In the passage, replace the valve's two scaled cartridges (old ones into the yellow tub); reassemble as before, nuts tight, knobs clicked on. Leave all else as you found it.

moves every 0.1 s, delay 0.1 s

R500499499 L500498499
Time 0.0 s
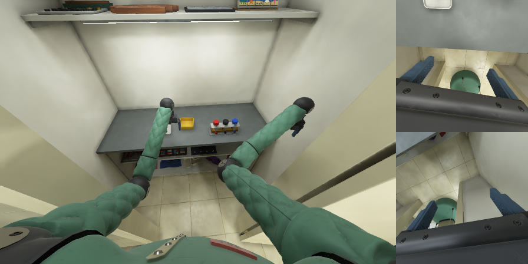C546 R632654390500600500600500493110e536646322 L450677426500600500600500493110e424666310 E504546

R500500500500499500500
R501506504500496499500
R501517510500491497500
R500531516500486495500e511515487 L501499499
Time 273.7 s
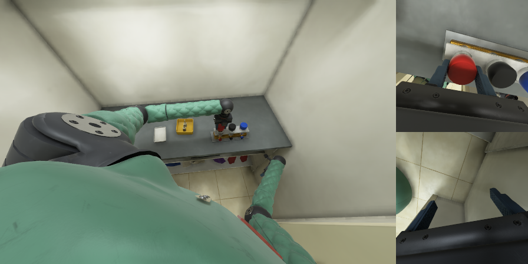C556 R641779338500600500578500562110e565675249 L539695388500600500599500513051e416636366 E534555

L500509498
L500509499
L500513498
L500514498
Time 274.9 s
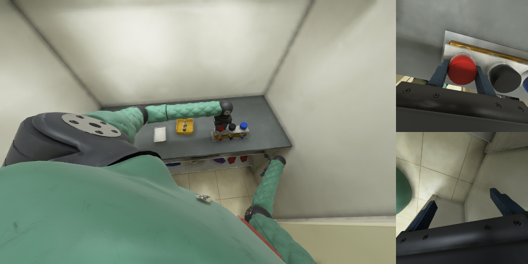C556 R641779338500600500578500562110e565675248 L539696388500600500599500513051e415635366 E534555

hold
L501496499
L501498499
hold
hold
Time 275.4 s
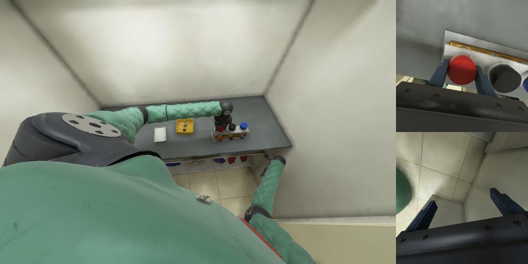C556 R642779338500600500578500562110e565675248 L540697388500600500599500513051e416636366 E534555

L501498499500500500521
hold
hold
hold
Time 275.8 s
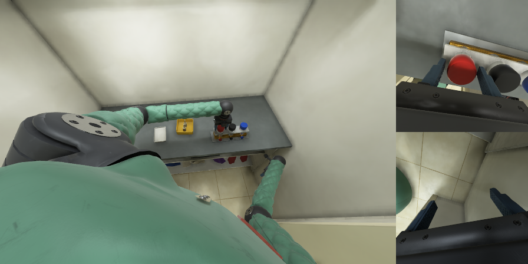C556 R642779338500600500578500562110e565675249 L540696388500600500599500513072e416636366 E534555

hold
hold
L499490498
L500476498
L497464498
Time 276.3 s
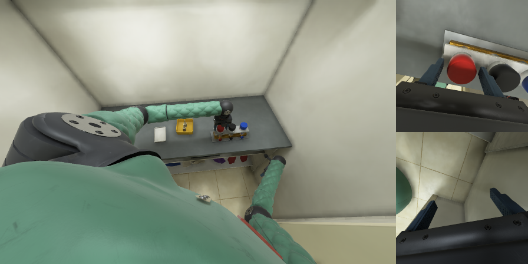C556 R641779338500600500578500562110e565675248 L539694388500600500599500513072e415635367 E534555

L491458497
L479461494
L467468490
L457475488e461479499
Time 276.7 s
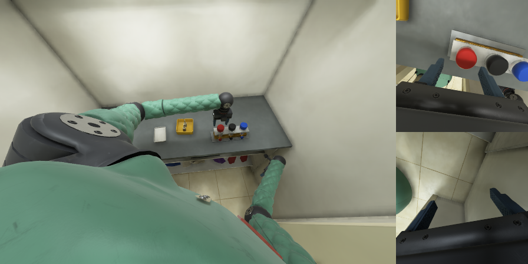C556 R641779338500600500578500562110e564675248 L533678387500600500599500513072e406628368 E534555

L454482487e458477497
L454486487
L454490486
L453493487
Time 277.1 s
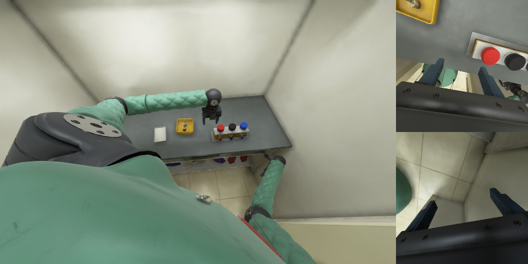C556 R642778338500600500578500562110e565675249 L514671382500600500599500513072e387617365 E534555

L452496487
L457500488
L468506490
L481506494
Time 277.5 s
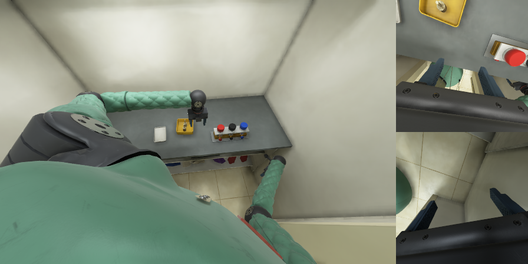C556 R642778338500600500578500562110e566675249 L495671377500600500599500513072e370606360 E534555

L493503498
hold
hold
L500498498
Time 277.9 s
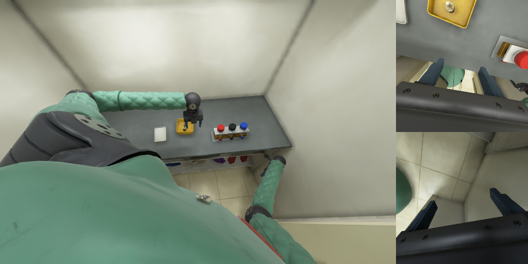C556 R642779338500600500578500562110e566675249 L492672376500600500599500513072e368604359 E534555

hold
hold
L499498498
hold
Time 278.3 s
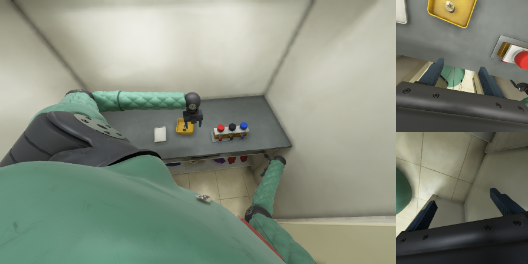C556 R642778338500600500578500562110e566675249 L492672376500600500599500513072e368604359 E534555

hold
hold
hold
hold
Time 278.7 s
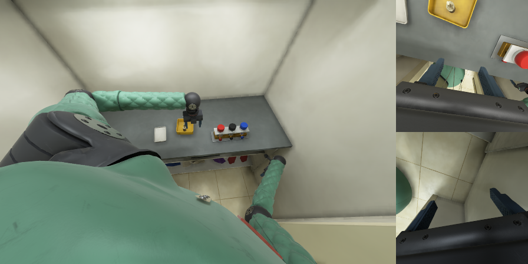C556 R642779338500600500578500562110e566675249 L492672376500600500599500513072e368604359 E534555

hold
hold
hold
hold
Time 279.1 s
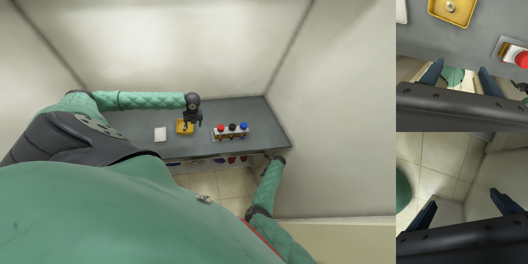C556 R642779338500600500578500562110e566675249 L492672376500600500599500513072e368604359 E534555

done
